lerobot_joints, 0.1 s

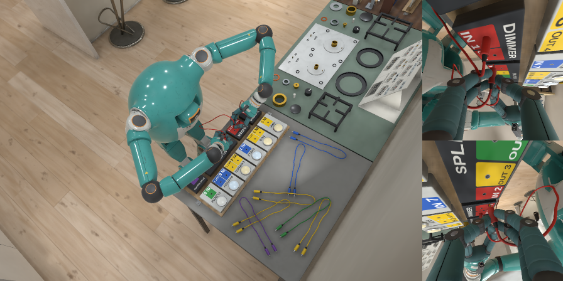R joints 89 59 -70 117 124 -51 -127, 343 25 86, -34 69 -63, -94 -26 22, 3, tips 0 -10 145, 12 10 147, -12 9 146. L joints 90 82 -78 121 -41 54 19, 346 108 81, -29 -69 -66, 94 -34 -7, 4, tips 0 12 145, 12 -9 146, -12 -10 147. Torso joints 441. Base. Camera 924 -509 1475, -39 30 -87, 77 62 -13
{"right_j1.pos": 88.8, "right_j2.pos": 58.7, "right_j3.pos": -69.5, "right_j4.pos": 116.6, "right_j5.pos": 123.6, "right_j6.pos": -50.9, "right_j7.pos": -127.5, "right_grip.pos": 2, "right_thumb_x.pos": 0.0, "right_thumb_y.pos": -10.3, "right_thumb_z.pos": 144.7, "right_index_x.pos": 11.5, "right_index_y.pos": 10.1, "right_index_z.pos": 147.2, "right_middle_x.pos": -11.5, "right_middle_y.pos": 8.9, "right_middle_z.pos": 146.1, "left_j1.pos": 89.8, "left_j2.pos": 82.4, "left_j3.pos": -78.1, "left_j4.pos": 121.2, "left_j5.pos": -41.5, "left_j6.pos": 53.8, "left_j7.pos": 19.3, "left_grip.pos": 3, "left_thumb_x.pos": 0.0, "left_thumb_y.pos": 11.5, "left_thumb_z.pos": 145.3, "left_index_x.pos": 11.5, "left_index_y.pos": -8.5, "left_index_z.pos": 145.9, "left_middle_x.pos": -11.5, "left_middle_y.pos": -10.2, "left_middle_z.pos": 146.6, "t1.pos": 440.8, "forward.pos": 0.0, "left.pos": 0.0, "turn_left.pos": 0.0}

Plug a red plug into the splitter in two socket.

{"right_j1.pos": 88.3, "right_j2.pos": 58.6, "right_j3.pos": -70.0, "right_j4.pos": 116.4, "right_j5.pos": 123.2, "right_j6.pos": -50.4, "right_j7.pos": -127.9, "right_grip.pos": 0, "right_thumb_x.pos": 0.0, "right_thumb_y.pos": 5.4, "right_thumb_z.pos": 136.9, "right_index_x.pos": 11.5, "right_index_y.pos": -4.7, "right_index_z.pos": 141.0, "right_middle_x.pos": -11.5, "right_middle_y.pos": -2.9, "right_middle_z.pos": 141.1, "left_j1.pos": 89.3, "left_j2.pos": 82.1, "left_j3.pos": -78.5, "left_j4.pos": 121.0, "left_j5.pos": -41.9, "left_j6.pos": 53.4, "left_j7.pos": 19.1, "left_grip.pos": 0, "left_thumb_x.pos": 0.0, "left_thumb_y.pos": -5.5, "left_thumb_z.pos": 136.9, "left_index_x.pos": 11.5, "left_index_y.pos": 3.4, "left_index_z.pos": 140.9, "left_middle_x.pos": -11.5, "left_middle_y.pos": 3.8, "left_middle_z.pos": 140.6, "t1.pos": 441.5, "forward.pos": 0.0, "left.pos": 0.0, "turn_left.pos": 0.0}
